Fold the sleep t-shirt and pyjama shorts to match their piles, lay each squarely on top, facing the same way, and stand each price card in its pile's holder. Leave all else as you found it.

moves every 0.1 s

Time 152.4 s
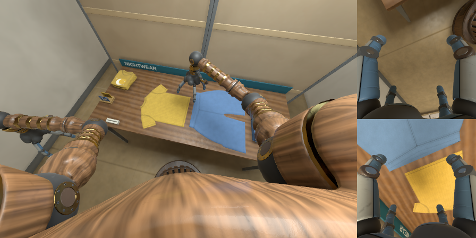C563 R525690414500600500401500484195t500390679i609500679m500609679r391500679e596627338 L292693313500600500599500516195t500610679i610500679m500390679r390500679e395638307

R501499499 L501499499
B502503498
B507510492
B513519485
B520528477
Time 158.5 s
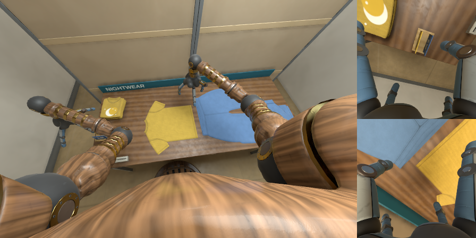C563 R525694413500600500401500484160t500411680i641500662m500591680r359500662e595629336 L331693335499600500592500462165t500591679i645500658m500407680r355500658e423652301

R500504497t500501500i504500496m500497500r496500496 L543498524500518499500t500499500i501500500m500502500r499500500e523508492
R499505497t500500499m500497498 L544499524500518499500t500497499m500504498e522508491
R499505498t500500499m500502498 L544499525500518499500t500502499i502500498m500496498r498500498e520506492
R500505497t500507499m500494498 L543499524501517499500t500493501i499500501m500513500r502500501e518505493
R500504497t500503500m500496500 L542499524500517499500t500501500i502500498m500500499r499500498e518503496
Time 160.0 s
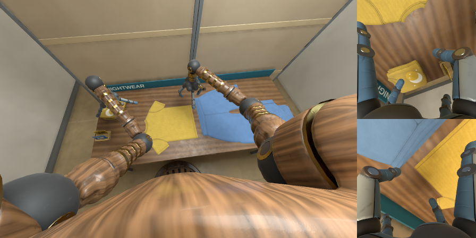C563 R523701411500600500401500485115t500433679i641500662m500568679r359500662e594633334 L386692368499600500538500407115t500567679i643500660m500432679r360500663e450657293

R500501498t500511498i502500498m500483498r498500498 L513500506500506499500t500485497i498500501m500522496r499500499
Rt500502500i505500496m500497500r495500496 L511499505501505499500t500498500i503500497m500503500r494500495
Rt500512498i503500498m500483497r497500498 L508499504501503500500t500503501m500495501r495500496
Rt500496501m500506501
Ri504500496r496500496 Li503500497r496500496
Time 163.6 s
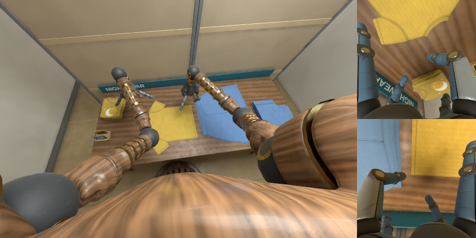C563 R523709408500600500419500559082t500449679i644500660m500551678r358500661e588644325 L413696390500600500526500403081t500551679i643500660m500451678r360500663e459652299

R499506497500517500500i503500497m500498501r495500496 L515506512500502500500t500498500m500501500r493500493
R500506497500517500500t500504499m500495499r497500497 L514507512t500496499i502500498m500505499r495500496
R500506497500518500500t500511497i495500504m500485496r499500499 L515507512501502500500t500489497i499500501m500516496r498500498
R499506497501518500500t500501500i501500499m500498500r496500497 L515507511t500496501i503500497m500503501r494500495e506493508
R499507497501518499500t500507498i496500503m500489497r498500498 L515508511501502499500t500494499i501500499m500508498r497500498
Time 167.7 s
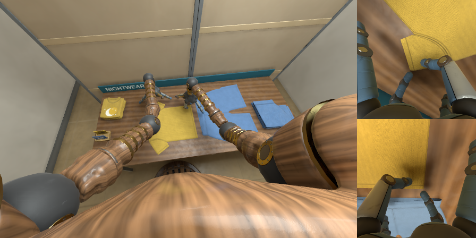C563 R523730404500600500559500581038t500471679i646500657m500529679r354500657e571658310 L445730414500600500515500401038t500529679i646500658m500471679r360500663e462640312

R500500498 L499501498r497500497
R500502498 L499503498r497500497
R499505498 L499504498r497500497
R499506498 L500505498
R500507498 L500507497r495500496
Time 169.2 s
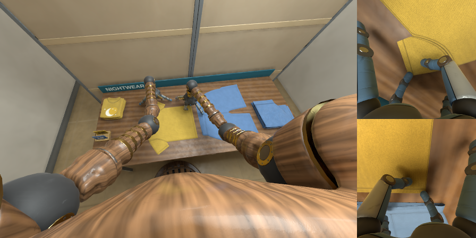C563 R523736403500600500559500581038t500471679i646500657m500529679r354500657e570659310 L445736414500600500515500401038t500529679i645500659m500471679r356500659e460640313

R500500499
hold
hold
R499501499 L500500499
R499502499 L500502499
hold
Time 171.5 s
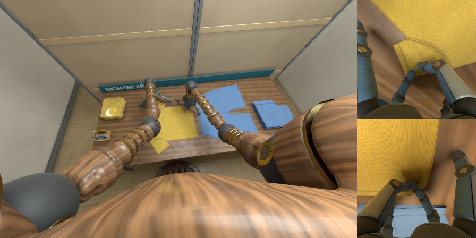C563 R522737401500600500559500581000t500487677i620500676m500506673r378500674e569660308 L445737411500600500515500401013t500516678i646500658m500483678r355500658e462642310

R498500497t500501501i526500482m500509505r476500484 L500500496t500491496i498500502m500512493r502500501
R498500497t500505499i523500485m500502501r479500487 L500501496t500482490i494500505m500525483r505500504
R498500497t500510495i511500493m500492495r491500495 Lt500475483i492500506m500534472r508500506
Rt500517489i494500504m500478484r507500505 L499499497t500481486i492500506m500526478r507500505
R499499497t500523483i492500506m500468474r508500506 L500498496t500483488i492500506m500524481r506500505
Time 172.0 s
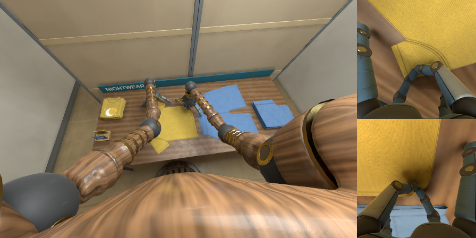C563 R521737400500600500559500581000t500491676i638500664m500510676r362500664e569660307 L445737410500600500515500401000t500507674i638500664m500494672r367500668e463643309

R498499497i492500506r508500506 L500499496t500505505i508500494m500493507r487500489
R498499497i492500505r508500505 L500499497t500504505r484500487
Ri492500505r508500505e502497505 Lt500503504m500495505
Rr507500504 Lt500499502m500501502
Ri494500504r508500504 Lt500498501
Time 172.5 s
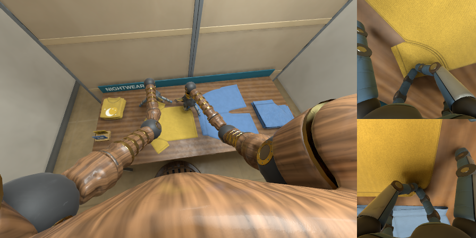C563 R521737400500600500559500581000t500492676i626500672m500510675r374500672e569660307 L446737409500600500515500401000t500508678i645500658m500490678r355500658e463644308

Ri494500503 Lt500497501m500503501
Ri496500502r506500503 Lt500496501m500504501
Rr506500502 L499500498t500495501m500505502
Ri498500501 L499499498m500507501
Ri497500501r503500501 L499498498t500491496m500512495
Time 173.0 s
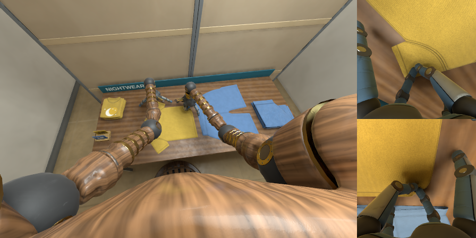C563 R521737400500600500559500581000t500492676i621500675m500510675r384500677e569660308 L445736410500600500515500401000t500507682i646500658m500492682r354500658e463644308

L499497499t500479488i497500503m500527482r505500505
Ri498500501 L500496499t500467479i493500506m500541468r508500506
Ri497500501 L500495499t500464476i492500507m500546463r508500506
L500496499t500468478m500544464r505500504
L499497500499500500500t500480487i499500500m500531477r498500499
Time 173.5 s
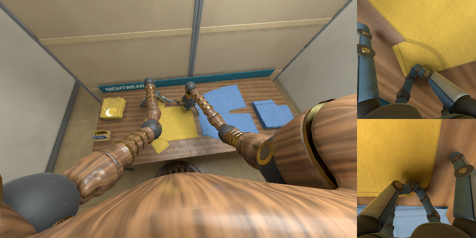C563 R521737400500600500559500581000t500492676i616500677m500510675r385500677e569660307 L446735409500600500515500401000t500505681i639500664m500492682r362500664e464644308

L499497500t500493494i505500495m500513491r494500495
L499498500t500507498i505500496m500495497r492500494
L499499500t500505500m500500498
L499499501t500507499i504500496m500495498
L499499501t500501499i505500496m500499499
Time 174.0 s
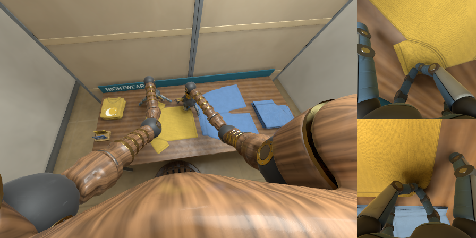C563 R521737400500600500559500581000t500492676i615500677m500510675r385500677e569660307 L445734410500600499515499401001t500511680i641500662m500491679r355500658e463643309

L499499501499500499500t500505499i505500496m500493500
L499499502t500502500m500497501
L499499503t500507500m500492501
L499499503t500503500i501500499m500497500
L499499503t500507500m500492500
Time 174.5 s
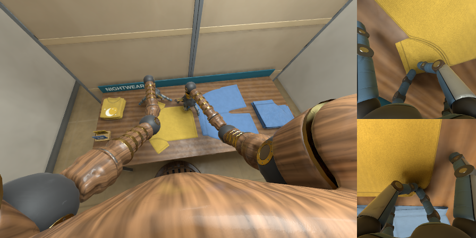C563 R521737400500600500559500581000t500492676i615500677m500510675r385500677e569660307 L445734412501600498515498401014t500517679i644500659m500483679r354500658e462640313

L499499503t500511500m500488500
L499499501500500500500t500514500m500485500
Lt500511500
hold
hold
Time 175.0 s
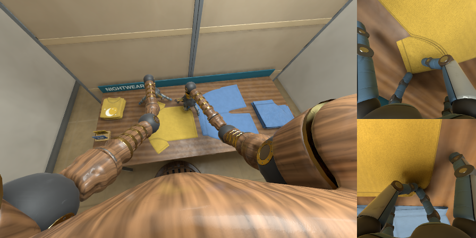C563 R521737400500600500559500581000t500492676i615500677m500510675r385500677e569660307 L445734413501600498515498401044t500532679i644500659m500469679r354500658e461639314

L500500498
L500502499
L499504499
L499504498
L500504498
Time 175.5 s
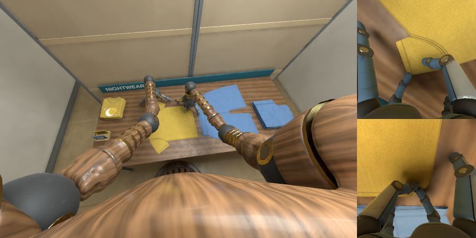C563 R521737400500600500559500581000t500492676i615500677m500510675r385500677e569660307 L445736413501600498515498401046t500533679i644500659m500468679r354500658e460639314

L499503498
hold
Lm500499501
hold
Lm500498501
Lt500499500m500499501
Lt500494498i500500499m500506498r502500502
L500501497t500489495i497500502m500515493r507500506
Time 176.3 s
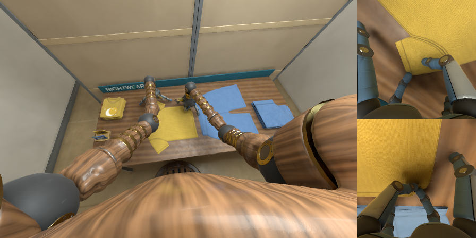C563 R521737400500600500559500581000t500492676i615500677m500510675r385500677e569660307 L445737414501600498515498401043t500531679i644500659m500469678r355500658e460639315

L500501496t500481490i495500504m500526486
L500499496t500478488i494500505m500531481r508500506
Lt500482490i495500504m500524484r508500506
L500499496t500490495i496500503m500514492r508500506
Lt500492496i496500503m500511494r508500505
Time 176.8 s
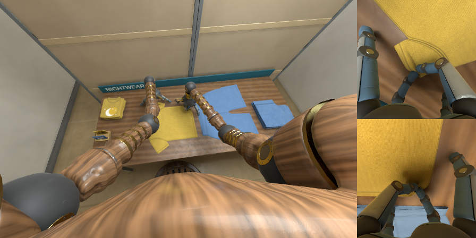C563 R521737400500600500559500581000t500492676i615500677m500510675r385500677e569660307 L445737412501600498515498401000t500512670i633500668m500493666r366500667e460640313

L499499496t500490495m500514493r508500505
Lt500489495i497500502m500511496r508500505
L500499497t500489496m500508499r507500504
L500499497t500492497i503500498m500502502r499500499
L500499496t500501502i508500494m500492507r486500491
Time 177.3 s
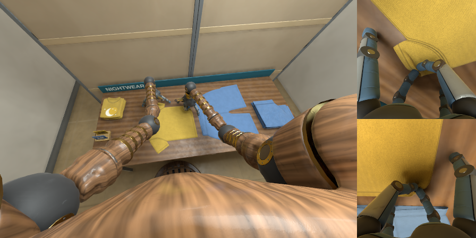C563 R521737400500600500559500581000t500492676i615500677m500510675r385500677e569660307 L445737411501600498515498401000t500514675i630500671m500495669r376500673e461641312

L500499496t500506503i515500488m500484509r484500489
Lt500507503m500483509r484500489
L499499498i511500491r489500491
Lt500503501i508500493
Lt500503501i505500496
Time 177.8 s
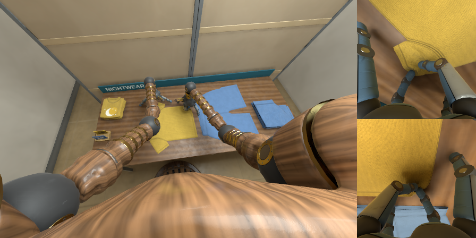C563 R521737400500600500559500581000t500492676i615500677m500510675r385500677e569660307 L446737411501600498515498401020t500520678i644500660m500481678r355500659e461641311

Lm500496502
Li501500499
Lm500495502
Lt500501501
hold
Lm500495503
Lt500498499m500501500
L499500497t500490495i497500503m500513493r503500503
Lt500481489i493500506m500525484r506500505
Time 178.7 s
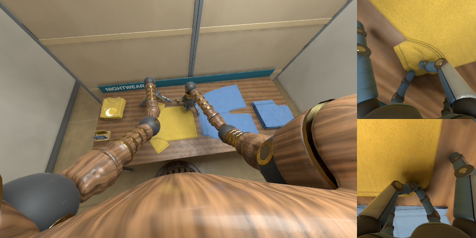C563 R521737400500600500559500581000t500492676i615500677m500510675r385500677e569660307 L446737411501600498515498401017t500519678i646500658m500482677r354500658e461642311

L500500497t500475484i493500506m500534475r507500506
L500499497i492500506m500525481r508500506
L500499496i492500506r508500506
L500499496i492500506r508500506
Li492500505r508500505
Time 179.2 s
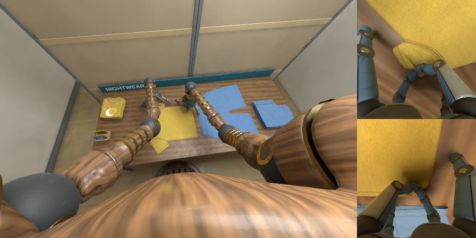C563 R521737400500600500559500581000t500492676i615500677m500510675r385500677e569660307 L446737409501600498515498401000t500511673i634500667m500492672r366500667e462643310

L500499497i492500505r508500505
L500499497i493500504m500525481r508500505
L500499496i492500504r508500505
Lr507500504
L500499497i494500503r504500502
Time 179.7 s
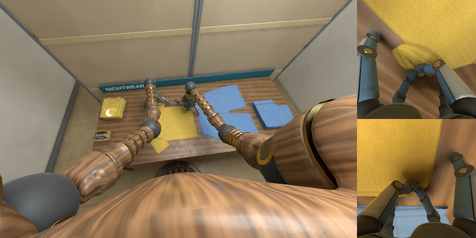C563 R521737400500600500559500581000t500492676i615500677m500510675r385500677e569660307 L446737408501600498515498401000t500511673i622500674m500492672r378500675e462643309

L499499497i494500503r502500501
L499500497r502500501
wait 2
Li499500500r501500500
hold
L500497498r501500500
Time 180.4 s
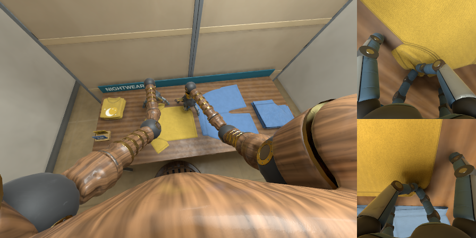C563 R521737400500600500559500581000t500492676i615500677m500510675r385500677e569660307 L446737408501600498515498401000t500511673i615500677m500492672r382500676e462644308

R499497499 L500493497501500500500r503500501
R500495499 L500491496
R500495498 L500489495502500501500
R500495497 L500487495503500501500
R500493497 L500484493503500500500
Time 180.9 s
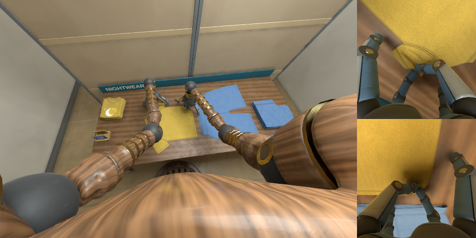C563 R521735399500600500559500581000t500492676i615500677m500510675r385500677e570660307 L446732407500600501515501401000t500511673i616500677m500492672r384500677e465647303

R500492497 L501482491504500500500
R501491497 L501481489504500501500e508509483
R501491496 L501481487505500501500
R501492495 L502481484506500501500
R500492494 L501483481506500501500
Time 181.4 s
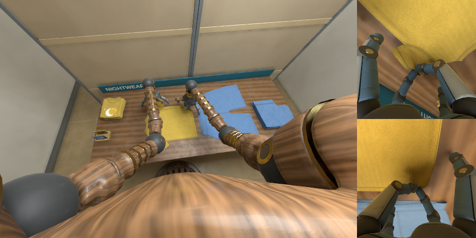C563 R522731398500600500559500581000t500492676i615500677m500510675r385500677e570661305 L447722401498599511515511402000t500511673i616500677m500492672r384500677e468655290

R500493492 L502484479507500501500
R501494491 L502486478507500501500
R501494491 L502487477506500501500
R500495492 L503489478506500500500
R500497492 L503492480505500500500
